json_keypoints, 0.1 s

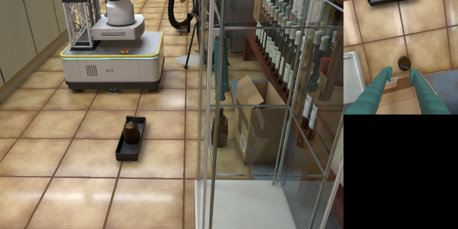R 676 -830 316, 9 -3 -100, 30 95 0, 66. Camera 516 -2181 1009, -5 85 -52, 100 5 -2
{"arm": {"points": [665.3, -827.2, 435.8, 663.0, -871.6, 316.3, 688.9, -789.3, 316.3]}}

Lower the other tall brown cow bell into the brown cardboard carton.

{"arm": {"points": [663.8, -809.0, 402.1, 658.8, -853.1, 282.5, 687.8, -771.9, 282.4]}}
